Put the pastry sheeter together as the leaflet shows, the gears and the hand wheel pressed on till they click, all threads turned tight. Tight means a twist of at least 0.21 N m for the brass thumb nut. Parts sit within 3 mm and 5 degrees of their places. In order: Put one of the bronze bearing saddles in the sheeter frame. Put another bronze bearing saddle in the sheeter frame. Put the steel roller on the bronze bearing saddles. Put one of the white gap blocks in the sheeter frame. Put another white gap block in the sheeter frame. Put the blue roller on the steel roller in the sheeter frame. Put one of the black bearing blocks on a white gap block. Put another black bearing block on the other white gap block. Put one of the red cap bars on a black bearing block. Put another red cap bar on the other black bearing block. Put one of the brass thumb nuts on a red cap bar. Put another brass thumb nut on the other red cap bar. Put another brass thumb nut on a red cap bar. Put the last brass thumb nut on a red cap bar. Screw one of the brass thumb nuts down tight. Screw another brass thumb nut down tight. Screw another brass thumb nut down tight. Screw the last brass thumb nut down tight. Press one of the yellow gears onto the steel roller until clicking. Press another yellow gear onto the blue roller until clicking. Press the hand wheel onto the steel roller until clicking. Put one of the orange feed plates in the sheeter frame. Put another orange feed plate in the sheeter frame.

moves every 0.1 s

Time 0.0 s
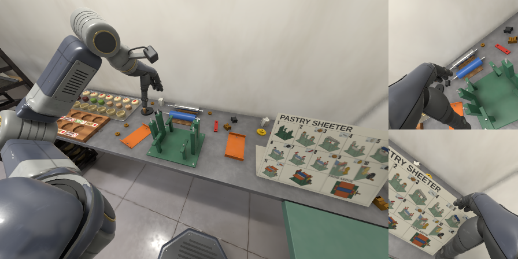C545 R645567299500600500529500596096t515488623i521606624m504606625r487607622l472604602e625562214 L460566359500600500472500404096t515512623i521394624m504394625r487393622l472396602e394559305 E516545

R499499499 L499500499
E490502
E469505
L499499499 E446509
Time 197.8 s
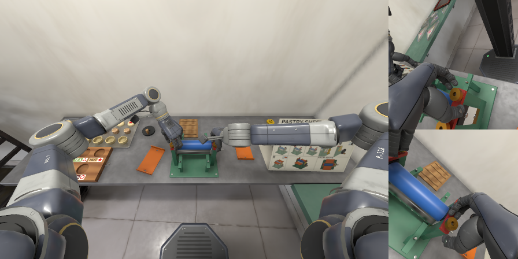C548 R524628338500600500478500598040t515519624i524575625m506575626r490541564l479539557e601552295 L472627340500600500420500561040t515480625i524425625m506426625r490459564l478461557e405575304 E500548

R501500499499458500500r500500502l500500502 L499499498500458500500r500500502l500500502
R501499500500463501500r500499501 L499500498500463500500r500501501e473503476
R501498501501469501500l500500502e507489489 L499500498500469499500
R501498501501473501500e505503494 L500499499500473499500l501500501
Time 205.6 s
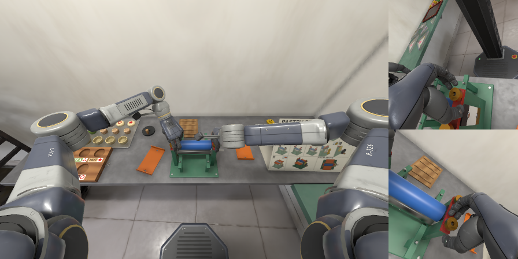C548 R524628339500600500495500600040t515519624i524574625m506574625r490540564l478539558e599552297 L472628340499600500432500573040t515480624i524425625m507425625r490461563l479461557e407569306 E500548

R501499498500457500500r500500502l501500502 L499499498500457499500r500500502l500500502
R501499500500460501500r500500501 L499499498500460499500r500500502e470499476
R500499500500467501500e507486488 L500499498500467500500r500499501
R500499501500473501500e504497494 L500499499500472500500r500499501l500500501
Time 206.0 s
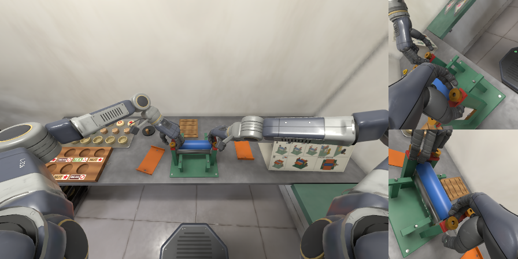C548 R525628338501600500440501580040t515519624i524574625m506574625r490540566l479539560e606544289 L472628340500600500403500523040t515480624i524425625m507425625r490461565l478461559e393568296 E500548

R501499501500475501500 L500500499500475500500
R502499501501474500500 L500500499500475500500
R500499500501473500500e508527498 L500500498500474500500
R500500499500473500500 L500499498501474500500e491480491
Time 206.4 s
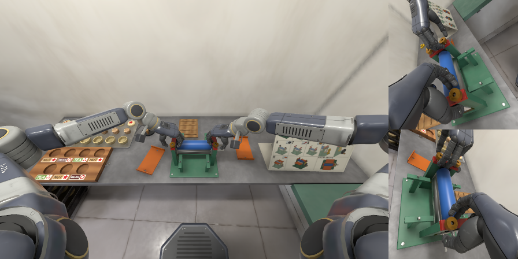C548 R525628339500600500414500552040t515519624i524574625m506574625r490540566l479539560e609550287 L472628339500600499401500484040t515480624i524425625m507425625r490460566l478461560e387564290 E500548

R500500499500473500500 L500499498501474500500e496468495
R500499498500473501500 L500500498500474500500
R500499499500474500500 L500500499500474500500
R500500499500474500500 L501500498500474500500e508470503
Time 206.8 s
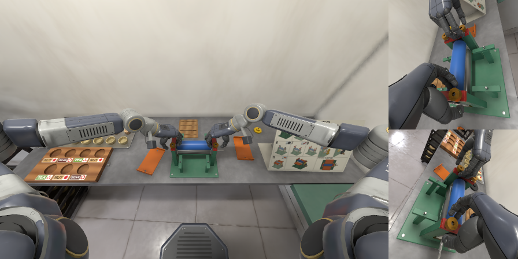C548 R525628339500600500401500514040t515519624i524574625m506574625r490540566l479539560e608563288 L472629339499600500415499448040t515480624i524425625m507425625r490460566l478461560e387550289 E500548

R499500499500474500500e486512515 L501499498500474500500e508481504
R499500499501474500500 L501499498500474499500
R500499500501474500500 L500499499500474499500
R500500500500472499500e479504519 L500499499500472500500e504514509
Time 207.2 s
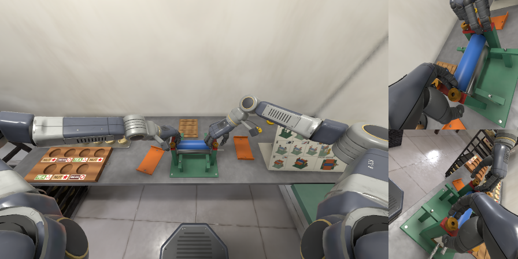C548 R525628339499600500403499475040t515519624i524574625m506574625r490540566l479539560e602567295 L472628339500600500441500419040t515480624i524425625m507425625r490460566l478461560e389546290 E500548

R500500500500466499500 L501499499500464500500
R500499500500459500500e465499527 L502499500500457500500e520520525
R499500500500455500500 L501499500501455500500
R499499500501455500500e458495525 L501499500501455500500e536514531
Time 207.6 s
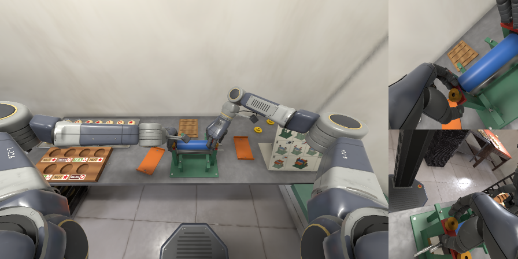C548 R525628340499600500433499425040t515519624i524574625m506574625r490540566l479539560e589567305 L473628339500600500496500400040t515480624i524425625m507425625r490460566l478461560e397554299 E500548

R499500498501455500500 L501500499500454500500
R500499498501455499500e460492517 L501500498499454501500e542515526
R500499499500455499500 L501500498499454501500
R500499499500459500500 L501500499499459501500e537507518
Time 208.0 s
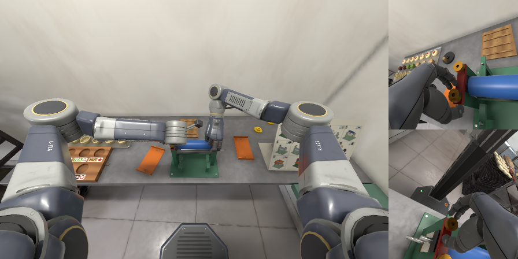C548 R524627340500600500495500400040t515519624i524574625m506574625r490540566l479539560e573564313 L473627339501600500560500420040t515480624i524425625m507425625r490460566l478461560e413560310 E500548

R499500499500476500500 L501500498499475501500
R500499499500492499500
L500500498500499500500
hold
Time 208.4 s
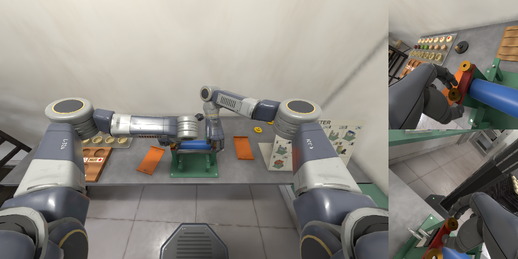C548 R524628340500600500517499402040t515519624i524574625m506574625r490540566l479539560e568563314 L473628339500600500576500435040t515480624i524425625m507425625r490460566l478461560e419561312 E500548

hold
Re500505499
Re500511499
R500500498t500503500i500498500m500498500e501513498 Lt500499500i500502500m500502500
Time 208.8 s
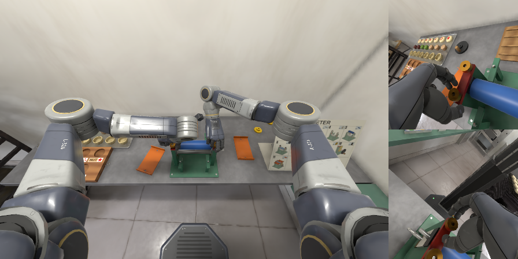C548 R524628340500600500517500401040t515519624i524574625m506574625r490540566l479539560e568566314 L473628339500600500576500435040t515480624i524425625m507425625r490460566l478461560e419561312 E500548

Rt500511500i500490500m500489500e499511499 Lt500490500i500511500m500510500
R500500499501501500500t500512500i500488500m500488500 L500499499500501500500t500489500i500512500m500511500
R500500499501502500500t500511500i500488500m500488500 L500499499500502500500t500490500i500512500m500511500
R500499499500503500500t500500499i500500499m500500499 L500500498500503500500t500491500i499500500m500499500
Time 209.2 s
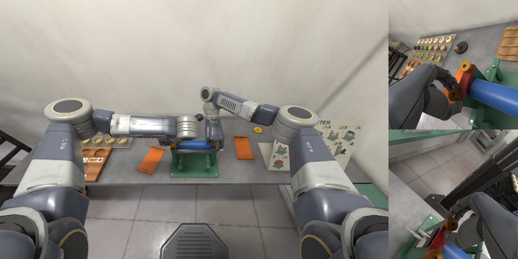C548 R524628339500600500516500401021t515529625i524565626m506566626r490540566l479539560e569569313 L473628339500600500575500434022t515471624i524434626m507434626r490460566l478461560e419561312 E500548

R501499500500509501500t501507497i499497498m500496497r500500498l500500498 L501500498500509500500t501496498i499504498m499503498r500500499l501500499
R501500500500516501500t502518493i498493497m500492495r500500497l500500497 L501500498500516500500t501486495i498510496m499508496r500500497l501500497
R500499499500525500500t502521493i498489497m500489495l501500497e515504495 L500500499500525500500t502478491i498516495m499514495e479489492
R500499498500534500500t502521493i498488497m500488495r500500497l501501497 L500499499500535499500r500500497
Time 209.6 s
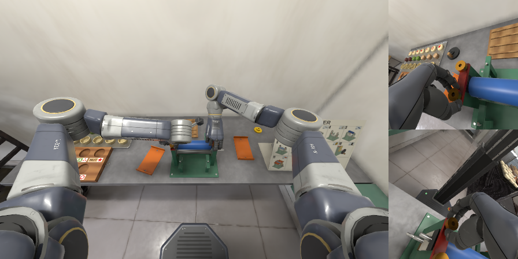C548 R524628340500600500492500400019t515532623i524566625m506566625r490540564l479539557e573570312 L473628339500600500558500418019t516469623i524436625m506435624r490460564l479461557e414558310 E500548

R501499498500539500500t502521493i498486496m500486495r500500497e529508488 L500499498500540499500t502477492i498515496m500513496r500500497l500500498e466486480
R501499498500541500500t502522492l500500498 L500499498500541500500t502476491i498514496l501500498
R501499499500541500500r500500497l500500498e534508481 L500499498500541500500r500500497l501499498e465487474
R501499499500541500500t503523491l500500498 L500500498500540500500t501476491r500500497l500499498
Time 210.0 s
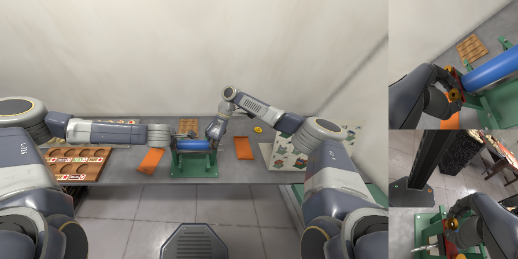C548 R525628339500600500437500423018t515531623i525564625m506565625r490540561l479540555e587574305 L473628339500600499500499400018t516469624i524437625m506436625r491460561l479460555e399552300 E500548

R501499499500541500500e533508476 L499500499500540499500e475485474
R501499499500540500500r500501498l500501498 L499500498500541499500m500512495r500499497l500500498
R501499498500536500500e526504477 L499500499500536500500
R500499499501530500500 L499500499500529500500l500499498e493491490
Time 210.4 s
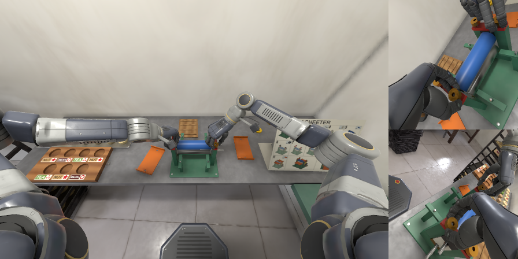C548 R525628339500600499404500471018t515532623i525564625m506565625r490540558l478541552e601576294 L473628339499600500445500416018t516469624i524437625m506435625r491459557l479460553e391544291 E500548

R500499499501526500500m499486494r500501498l500501499 L499500499500526499500e494500493
R500499499500525500500 L499500500499525499500r499499499
R500499499500525500500e513495486 L500500500500525500500e496513499
R500499499500526500500r500502499 L500500500500526500500
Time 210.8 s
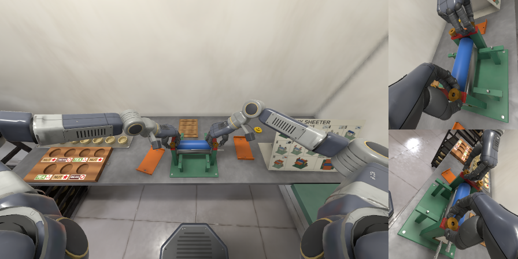C548 R525628339500600500400500505018t516532623i525564625m506565625r490541556l478542551e607576288 L472628339500600500421500439018t516469624i524437625m506436625r490459556l478459552e388546289 E500548

R500500499500528500500 L500500500500528500500r500498499
R500500499500532500500e510484491 L500500500500533500500e500539505
R500500499500535500500e508482494 L500500500500536500500
R500500499500536500500e503491498 L500500500500537500500
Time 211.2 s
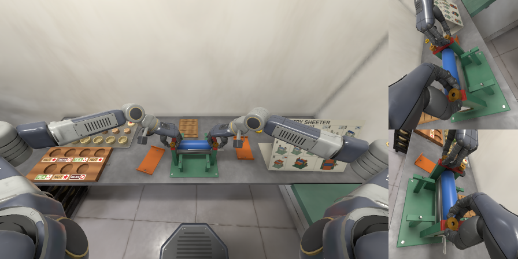C548 R525628339500600500415500553018t516532623i525564625m505564625r490543556l478542551e612570284 L472628340500600500401500486018t516469624i524437625m506436625r490457556l478459551e388562291 E500548

R500500498499536500500 L500500500500537500500
R500500498499538500500 L501500501500539501500e525512524
R500500499500541500500 L501500501500540501500
R500500499500542500500 L501500500500541501500t499476491m500511495e534503527
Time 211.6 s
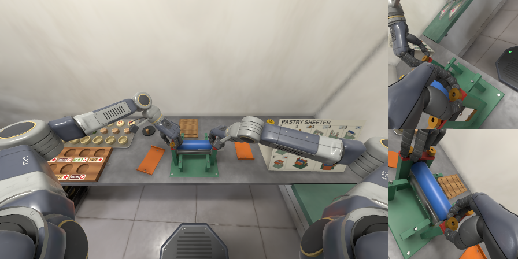C548 R524628339500600500458500591018t516532623i525564625m505565625r490543556l478542551e610571286 L472628340500600500409501542018t517469624i525437625m506436625r490457556l478459551e397568300 E500548

R500500499500542500500 L501500500500541501500
R500500499500541500500 L501500500500542501500e539497525
R500499500500541499500 L501500500501542501500
R500499500500541499500t501522492r499500500e461512528 L502499500501542501500e538493521
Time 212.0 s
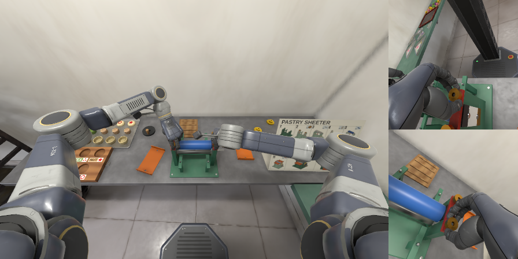C548 R524628339499600500510500599018t516532623i525564625m505564625r490543556l478542551e597579297 L472628340501600500444501583018t516469624i525437625m506436625r490457556l478459551e412567309 E500548

R500500500500541500500e461508525 L502500500500541501500
R500500499499541500500e462496524 L502500500500541501500
R501500499499540500500e465481523 L502499500500540501500
R501500499500526499500e478482515 L502499500500526501500
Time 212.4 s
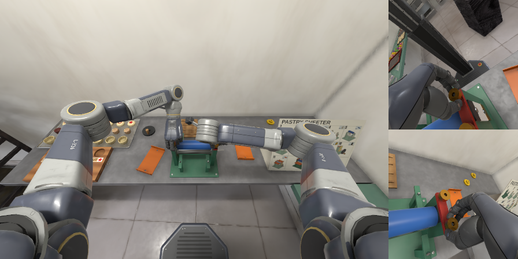C548 R524628339499600500571501570018t515531623i525564625m505564625r490543556l478542551e581577307 L473628340501600499509501600018t516469624i525436625m506435625r490457556l478459551e426564315 E500548

L502499499501510501500
hold
hold
Rt502526489i497486495m500486494 Lt500474489i497516494m500513494
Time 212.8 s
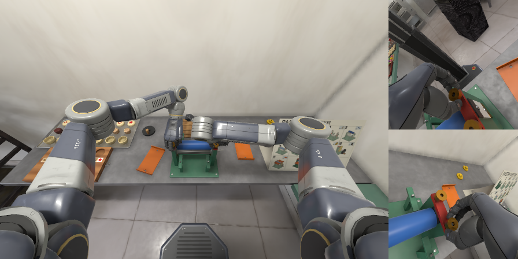C548 R524628339500600500577500564018t515531623i525564625m505564625r490543556l478542551e579575309 L473628340501600499518500598018t515469624i525437625m506435625r490457556l478459551e428563315 E500548

Rt503529488i497485494m500485494 Lt500471488i496517494m500515494e502506500
Rt503531487i496482494m500483493 Lt500471487i496517493e502511500
Rt503530488i496483494m500484493 Lt500472488i496516494m499514494e503514500
Rt501515495i498492497m500492497 Lt500486495i499508497m499507497
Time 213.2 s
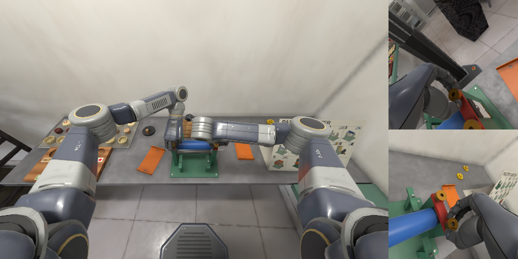C548 R524628339500600500576500564018t515531624i524564625m505564625r490543556l478542551e580575309 L473629340501600499518501598018t515469623i524436625m506435625r490457556l478459551e428567315 E500548

Rt500500499i501500500m500501500e501495501 Lt501500500i501500500m500501500
Rt500498500i501502500m500502500e501491502 L503499499501499501500t500502500i501499500m501499500
R501499499500499500500t500497500i500503500m500503500 L502499499t500503500i500498500m501497500
R500499499500496500500t499497500i500504500m500504500e502489501 L501500499500496501500t499503500i499497500m500496500
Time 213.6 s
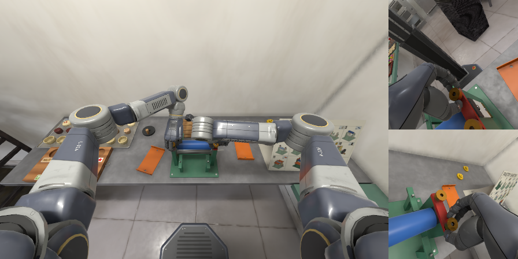C548 R524628339500600500576500566024t515528624i525567625m505567625r490543556l478542551e579572309 L473628340500600500516500599023t515471623i525433626m507432625r490457556l478459551e427568315 E500548

R501500499500493500500t500491500i499508500m500508500r500499502l500499502e505486500 L501500499500493501500t500509501i499491500m500491500r500502502l500501502
R501499499500482501500m501507500r500499504l501498503e513479496 L500499499501482500500i499491500m500494500r500501504l501503503
R500499499500467501500t500494501r501497505l501498506e526476489 L499499499501467500500i499494500m500496500r500503505l500502505
R500499498500458500500t500497501r500499506l500500504e538489480 L498499498500457500500t500503500r500501506
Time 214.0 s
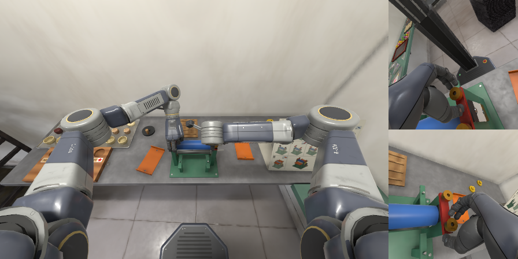C548 R524628339500600500547500588039t515520624i524574625m506574625r490541560l478539556e586564307 L473628340500600500480500598039t515479624i524425626m507426625r490459560l478461555e422570313 E500548

R501499498500455500500l500500503 L498500498500455500500i500501500l500500502
R501500498501455501500r500501504l500500502e540490471 L499500498500455500500r500500504l501500502
R501500499501455501500r500500502 L499500498500455500500
R500499499500456500500r500500502 L499499499500456500500r500500502e464508475
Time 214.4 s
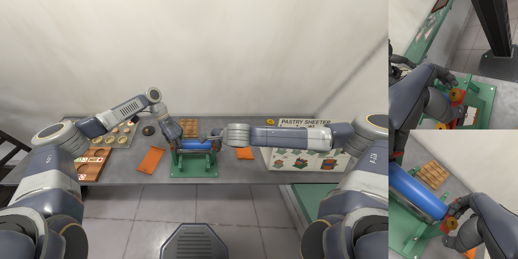C548 R524628339500600500481500598040t515519625i524574625m506574625r490541565l478540558e602559295 L472628340500600500423500563039t515480624i524425626m507426625r490460565l479461558e406575304 E500548

R500500499500457500500l501500501 L499499499500458499500r500500502l500500502
R501500499500461501500e512478483 L499499498500462499500
R501499500500468501500 L500499498500467500500
R500499500500472501500l500499501e499483497 L500500498500472500500e483498483
